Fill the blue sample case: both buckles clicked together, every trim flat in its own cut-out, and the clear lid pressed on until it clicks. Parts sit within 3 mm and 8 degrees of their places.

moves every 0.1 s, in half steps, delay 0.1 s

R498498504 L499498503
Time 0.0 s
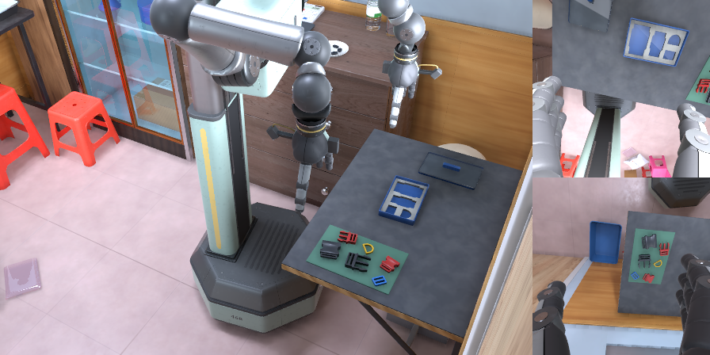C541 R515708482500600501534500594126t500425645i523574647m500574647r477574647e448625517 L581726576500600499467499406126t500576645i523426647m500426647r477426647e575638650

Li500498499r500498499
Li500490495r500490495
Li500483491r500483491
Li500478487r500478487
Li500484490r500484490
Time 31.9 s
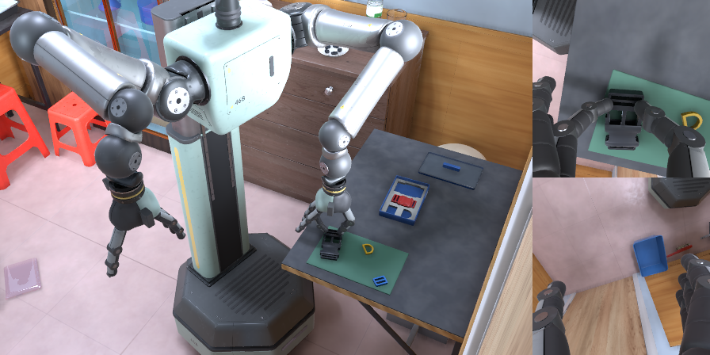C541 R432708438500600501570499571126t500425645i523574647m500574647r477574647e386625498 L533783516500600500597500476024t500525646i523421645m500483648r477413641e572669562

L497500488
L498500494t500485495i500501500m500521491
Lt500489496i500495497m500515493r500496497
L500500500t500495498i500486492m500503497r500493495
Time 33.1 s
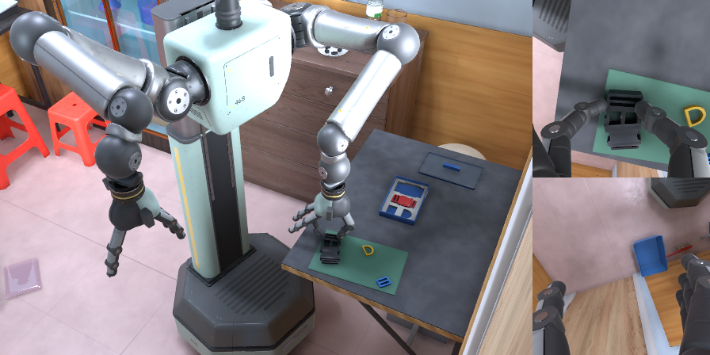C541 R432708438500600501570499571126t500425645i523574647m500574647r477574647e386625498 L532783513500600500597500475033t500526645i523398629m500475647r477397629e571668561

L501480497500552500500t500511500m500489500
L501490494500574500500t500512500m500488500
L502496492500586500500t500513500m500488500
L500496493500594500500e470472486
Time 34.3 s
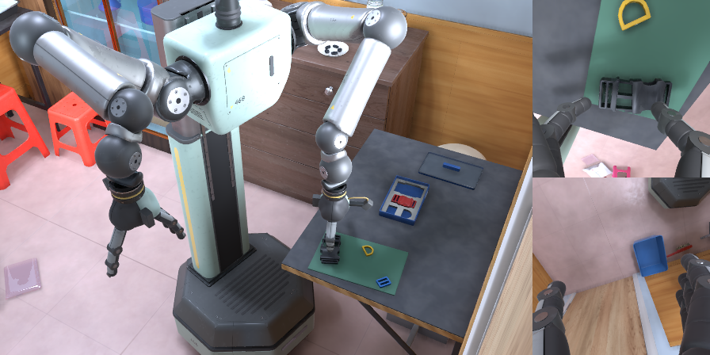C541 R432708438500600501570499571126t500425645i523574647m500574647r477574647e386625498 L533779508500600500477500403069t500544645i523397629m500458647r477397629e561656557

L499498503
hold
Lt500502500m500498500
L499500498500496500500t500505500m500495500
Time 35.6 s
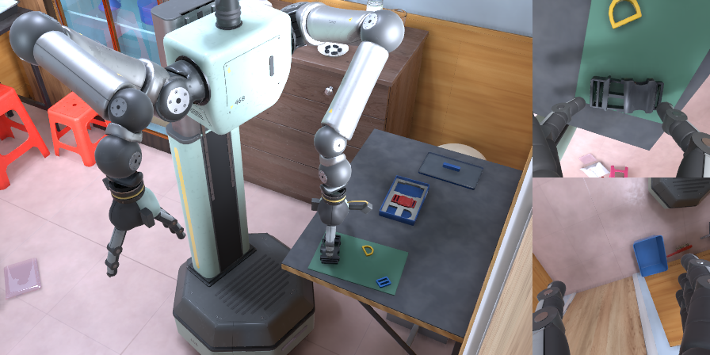C541 R432708438500600501570499571126t500425645i523574647m500574647r477574647e386625498 L532780506500600500483500401083t500551645i523397629m500451647r477397629e560658556

L501520502e512530497
L502520503t500496500m500502500e510530496
L500512504t500493500m500505500
L499504503t500490500m500509500
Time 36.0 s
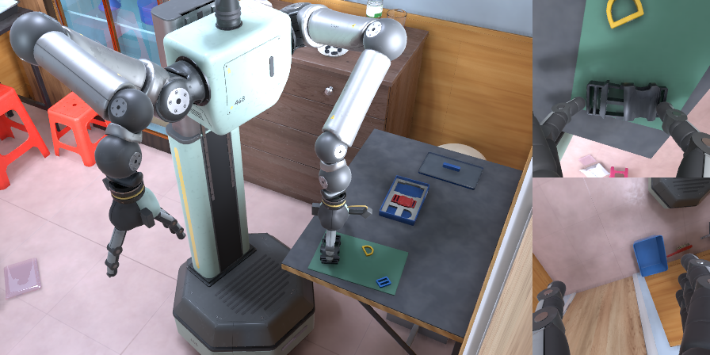C541 R432708438500600501570499571126t500425645i523574647m500574647r477574647e386625498 L532784506500600500483500401080t500549645i523397629m500452647r477397629e562664555

L499500503t500501500m500511500
Lt500498500m500506500
Lt500498500i500502501m500504500r500502501
Lt500493500i500502502m500506500r500502502
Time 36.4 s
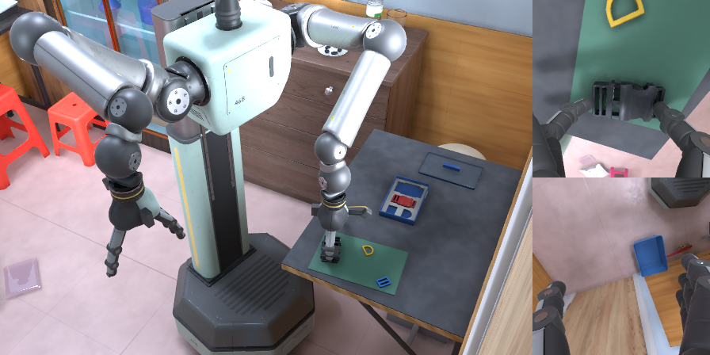C541 R432708438500600501570499571126t500425645i523574647m500574647r477574647e386625498 L532784506500600500483500401069t500547645i523398630m500460647r477398630e562664555

Li500502502m500507500r500502502
Lt500493500i500503503m500508499r500503503
Lt500493500i500502502m500508499r500502502
Lt500492499i500501501r500501501
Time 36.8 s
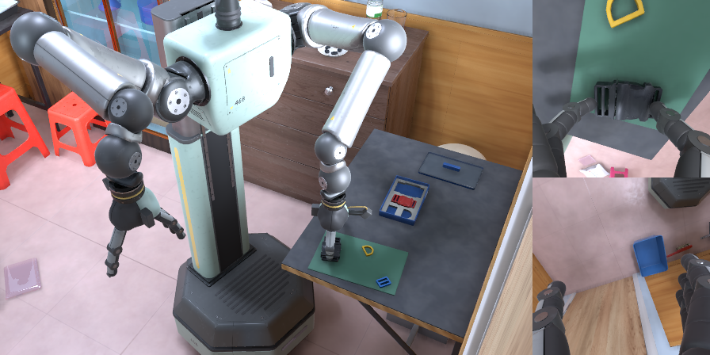C541 R432708438500600501570499571126t500425645i523574647m500574647r477574647e386625498 L532784505500600500483500401060t500542645i523401632m500464646r477401632e562664555

hold
Lt500492499m500508499
Lt500491499m500510499
Lt500491499i500501500m500510499r500501500
Lt500490499i500501501m500511498r500501501
Lt500489499m500513498
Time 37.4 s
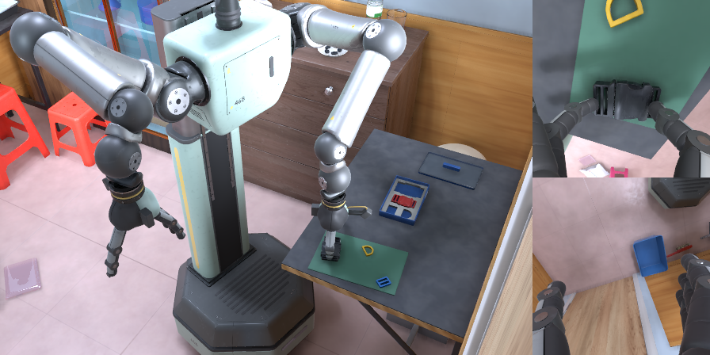C541 R432708438500600501570499571126t500425645i523574647m500574647r477574647e386625498 L532784505500600500483500401057t500541645i523402633m500466646r477402633e562664555

Lt500488498i500504503m500514497r500504503
Lt500487498i500502501m500515497r500501501
Lt500486498m500517497
Lt500485498i500502501m500518496r500501500
Lt500484498i500503502m500520496r500501500
Lt500484497i500504503m500521495
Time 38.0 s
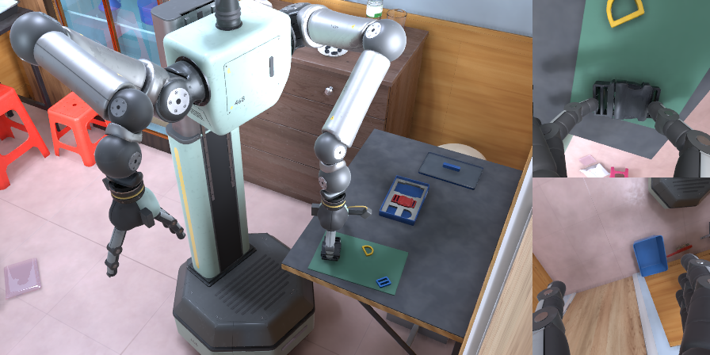C541 R432708438500600501570499571126t500425645i523574647m500574647r477574647e386625498 L532784506500600501483501401057t500540645i523405635m500466646r477404635e562664555

Lt500483497m500523495r500504502
Lt500482497i500502502m500524494r500504503
Lt500481496i500502501m500525493
Lt500480496i500502501m500526493r500502502
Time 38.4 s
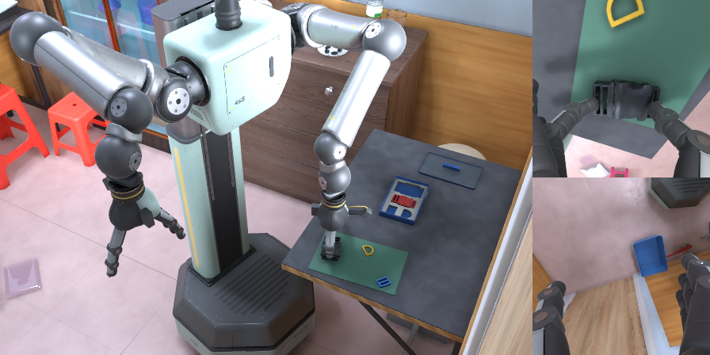C541 R432708438500600501570499571126t500425645i523574647m500574647r477574647e386625498 L532784506500600501483501401057t500540645i523408638m500466646r477408637e562664555

Lt500479496i500502501m500528492r500502502
Lt500479496i500501501m500529492r500502502
Lt500478495i500501501m500530491r500503501
Lt500477495i500502501m500531490r500501500
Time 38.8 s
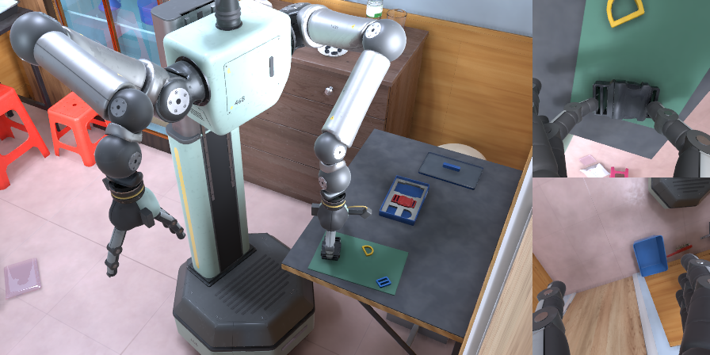C541 R432708438500600501570499571126t500425645i523574647m500574647r477574647e386625498 L532784506500600501483501401056t500540645i523410639m500466646r477410639e562664555

Lt500476495i500502501m500533490
Lt500475494m500534489r500501501
Li500501501m500535488
Lt500474493i500501501m500536487r500503502
Lt500475494i500500501m500534489r500501500
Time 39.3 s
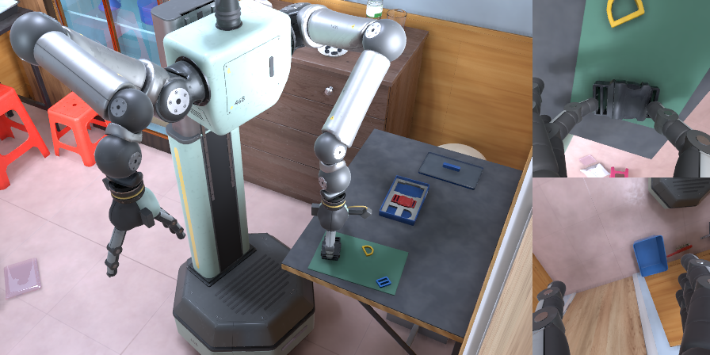C541 R432708438500600501570499571126t500425645i523574647m500574647r477574647e386625498 L532784506500600501483501401056t500539645i523412640m500466646r477412640e562664555

Lt500485497i500494496m500520495r500494496
L499500503t500497500i500489492m500502500r500488491
Lt500502500i500492493m500494500r500488491
L501496502t500503500i500492494m500493500r500490492
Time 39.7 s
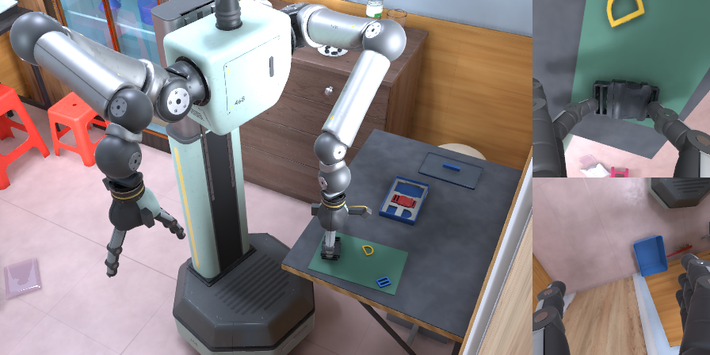C541 R432708438500600501570499571126t500425645i523574647m500574647r477574647e386625498 L532784506500600501483501401057t500539645i523407637m500465646r477404634e562664555

L501490502i500494495r500495496
L499484503498494501500t500497500i500492493m500504500r500496497
L499482503498482501500t500492500m500510500
L499486503500464500500t500488500m500512500
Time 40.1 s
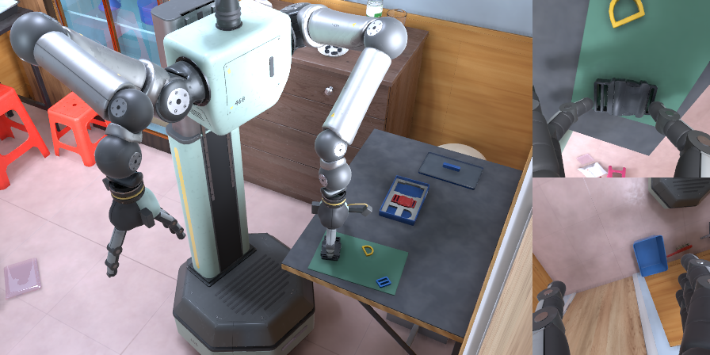C541 R432708438500600501570499571126t500425645i523574647m500574647r477574647e386625498 L532781506500600500489500401057t500539645i523402633m500464646r477397629e563662556

L499492503502440499500t500491499i500496497m500512498r500502502
L498496501502420499500t500500501i500496496m500500501r500500501
L498496501502410499500t500499500m500500501
L498496501502408499500t500499500m500500501
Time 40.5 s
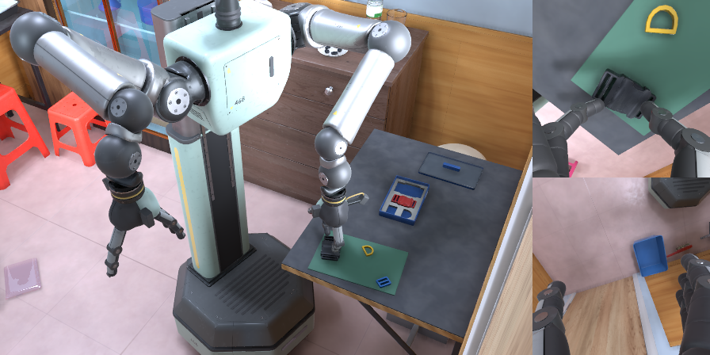C541 R432708438500600501570499571126t500425645i523574647m500574647r477574647e386625498 L531780505500600501543501410045t500533645i523399630m500471647r477397629e566667557

L498496501502406499500t500483496i500502502m500524493r500502502e510524501
L497496502503408501500t500499500i500499499m500501500r500499499
L497496502501412502500t500498500m500501500r500499499
L499498503500426500500t500504502m500489503
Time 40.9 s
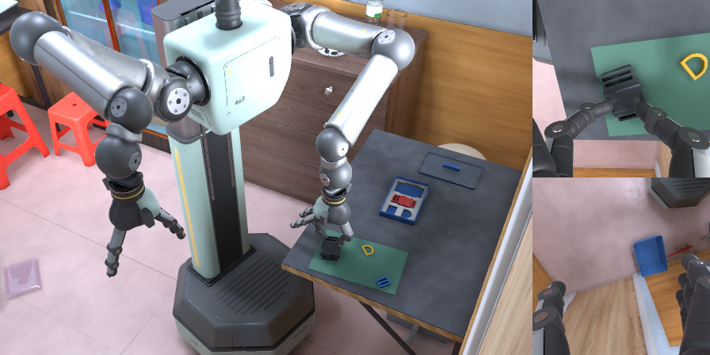C541 R432708438500600501570499571126t500425645i523574647m500574647r477574647e386625498 L531780505498600502591503458031t500527644i523399630m500478645r477399630e569673558

L501498502502448499500t500502501i500499499
L499498503501470502500r500498498
Lt500501500
L499498503500498500500
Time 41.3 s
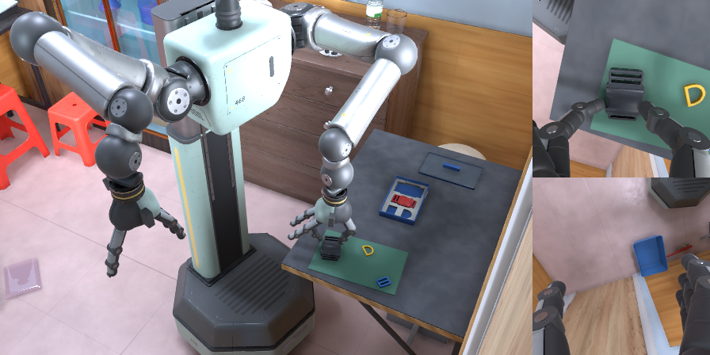C541 R432708438500600501570499571126t500425645i523574647m500574647r477574647e386625498 L531779505497600502599504484038t500529645i523398629m500473647r477399631e571675559

hold
hold
L500502504499500498500
L501506509
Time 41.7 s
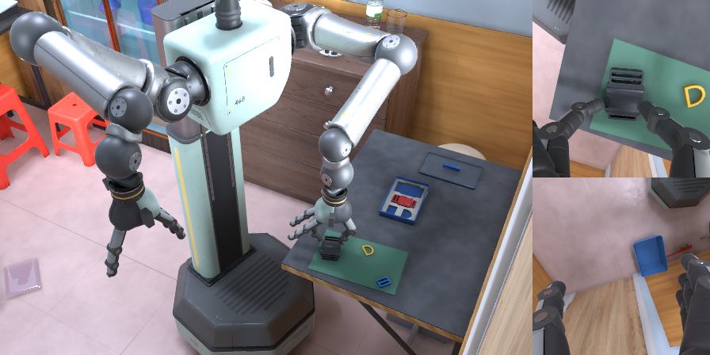C541 R432708438500600501570499571126t500425645i523574647m500574647r477574647e386625498 L531780505497600502599503484039t500529645i523397629m500473647r477399631e570675559

L501512509499500498500
L502516506
L500516504
L501514502t500498500m500502500r500498498
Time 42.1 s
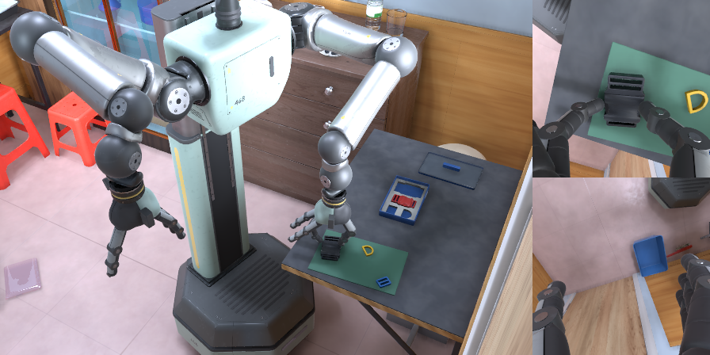C541 R432708438500600501570499571126t500425645i523574647m500574647r477574647e386625498 L531783506498600502599502484039t500529645i523397629m500473647r477399631e571677558

L501508502t500495500m500505500
hold
L498502504t500495500m500505500
Lt500495500m500505500
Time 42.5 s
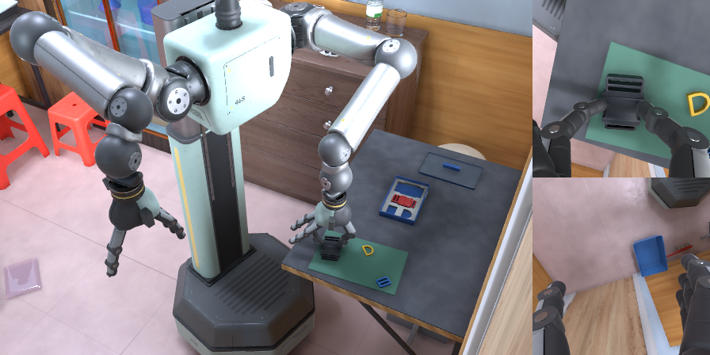C541 R432708438500600501570499571126t500425645i523574647m500574647r477574647e386625498 L531784506498600502599502484033t500527645i523397629m500476647r477400631e570678558

Lt500495500m500505500
Lt500495500m500501500
Lt500496499i500501501m500507498r500498498
Lt500491497i500504503m500514495r500501501
L499494503t500488496i500506505m500520493r500505504
L500480504i500506505r500507506e498484501
L504464507500498500500i500506505r500508506e502472506
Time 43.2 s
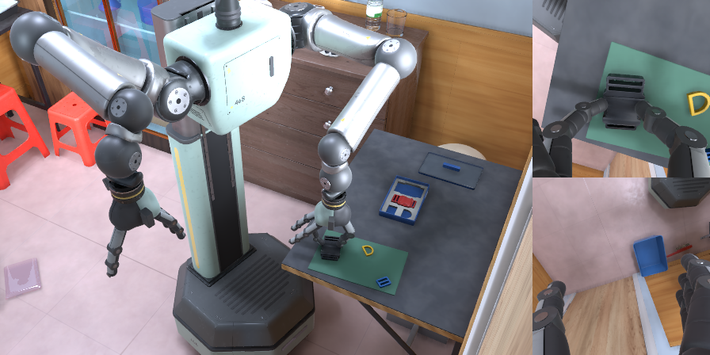C541 R432708438500600501570499571126t500425645i523574647m500574647r477574647e386625498 L531783506498600502599502484031t500525645i523401632m500477647r477403634e570676559

L511458514500494500500i500506505r500506505
L532468532500480500500i500507505r500506504
L555484553497466499500i500507504
L576494570497454499500i500507504r500502501
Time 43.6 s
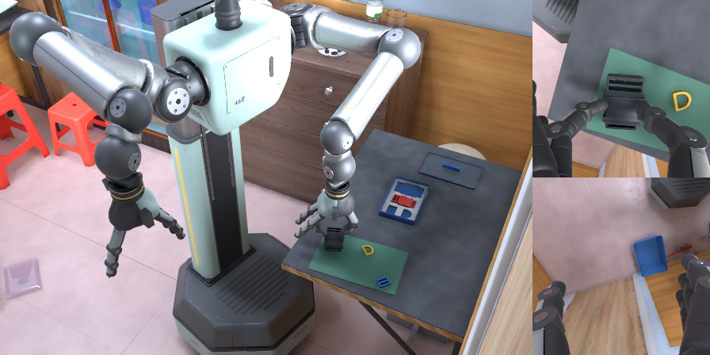C541 R432708438500600501570499571126t500425645i523574647m500574647r477574647e386625498 L536776511498600502600502494031t500525645i523408638m500477647r477411640e578672566

L588498582497446499500i500507504e571502592
L590500585496444498500i500507504e567500602
L590498585496444498500i500507504e558502605
L589498583496444498500i500507503e547502607
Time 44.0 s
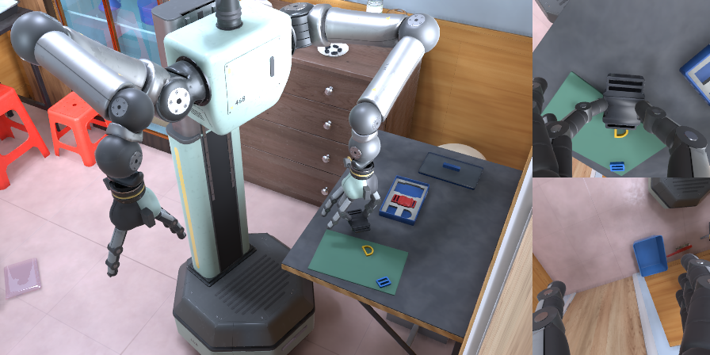C541 R432708438500600501570499571126t500425645i523574647m500574647r477574647e386625498 L555776528499600498594501533031t500525645i523416642m500477647r477416643e592673588

L590500585498444497500
L592498584498444497500
L590498582498444497500
L585500581500446496500
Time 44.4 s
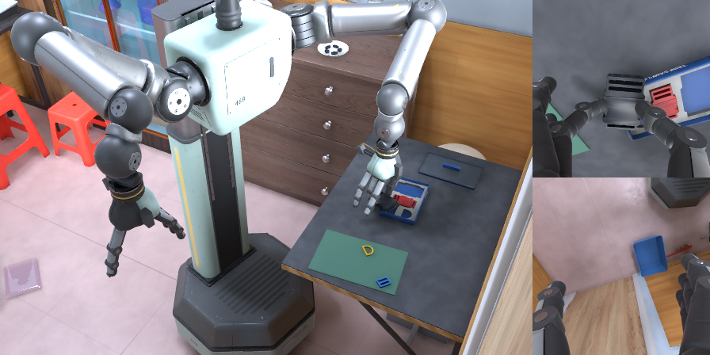C541 R432708438500600501570499571126t500425645i523574647m500574647r477574647e386625498 L575776546503600496572501570031t500525645i523422645m500477647r477416643e599675613

L579502575500452496500e506502584
L559512555499464498500
L536518534499476498500
L515514516
